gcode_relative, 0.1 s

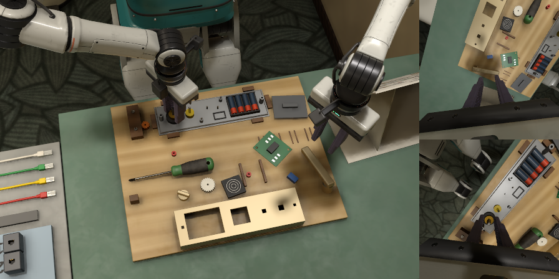R 350 -72 845, 0 0 -100, 87 50 0, 31. L 544 231 949, 0 0 -100, -83 -56 0, 34. Base. Camera 957 -140 1904, -43 12 -89, 21 98 3

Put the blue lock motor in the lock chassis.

T1 G91 G1 X0.0 Y0.0 Z3.0 A0.0 B0.0 C0.0 S39.6
T2 G91 G1 X1.2 Y-2.9 Z-3.4
